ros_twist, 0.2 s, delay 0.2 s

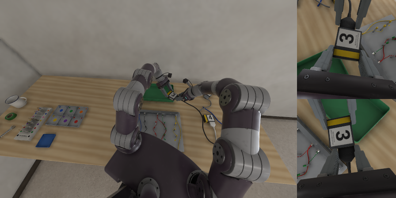R 508 70 952, 9 51 -86, 98 -17 0, 39. L 516 155 942, -12 -69 -71, -98 17 0, 60. Base. Camera 6 39 1560, 50 30 -82, 51 -86 0

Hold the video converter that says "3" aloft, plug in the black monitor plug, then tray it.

right_twist: {linear: {x: -0.001, y: 0.000, z: 0.022}, angular: {x: 0.01, y: 0.00, z: 0.00}}
right_gripper: {position: 0.060}
left_twist: {linear: {x: 0.000, y: 0.000, z: 0.000}, angular: {x: 0.00, y: 0.00, z: 0.00}}
left_gripper: {position: 0.050}
cmd_vel: {linear: {x: 0.000, y: 0.000}, angular: {z: 0.00}}
